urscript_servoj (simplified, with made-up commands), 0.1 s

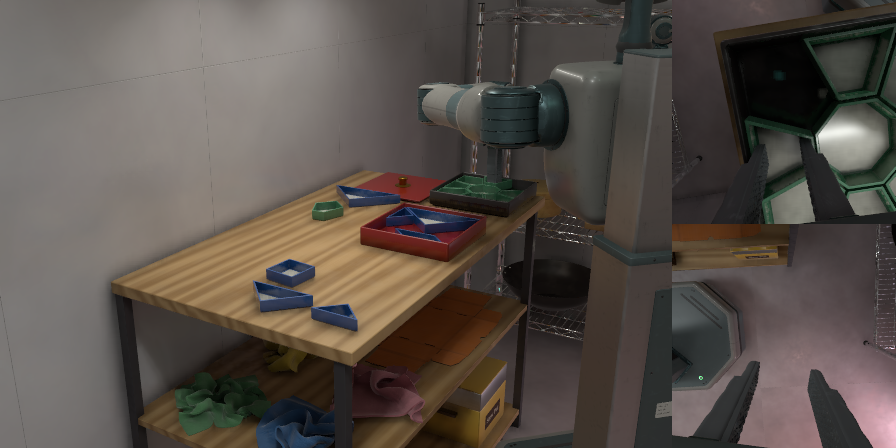R joints 126 65 -109 133 -70 90 32, 421 -320 227, 0 1 -100, 55 -84 0, 52. L joints 84 2 -89 59 -95 88 -79, 710 -38 38, -2 0 -100, -70 72 1, 35. Torso joints 627. Base. Camera -1235 878 637, 92 -21 -33, -22 -97 -1
right: servoj([2.1909, 1.1273, -1.9014, 2.3158, -1.2262, 1.5674, 0.5642])
right: rq_move(151)
left: servoj([1.4684, 0.0432, -1.5600, 1.0267, -1.6499, 1.5302, -1.3867])
left: rq_move(186)
set_torso([0.627])
set_base([0.000, 0.000, 0.0000])

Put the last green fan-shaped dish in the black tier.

left: servoj([1.4589, 0.0420, -1.5643, 1.0228, -1.6570, 1.5192, -1.3884])
left: rq_move(170)
set_base([0.000, 0.000, -0.0002])
